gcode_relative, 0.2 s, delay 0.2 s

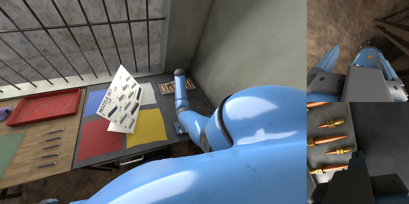R 571 -513 859, 1 -26 -97, -98 17 -5, 3. L 181 549 785, 0 0 -100, 71 -71 0, 94. Base. Head -25 54. Camera 98 -31 1563, 53 -24 -81, -41 -91 0

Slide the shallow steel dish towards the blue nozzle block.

T1 G91 G1 X-16.5 Y5.4 Z0.0 A0.0 B0.0 C0.0 S0.1
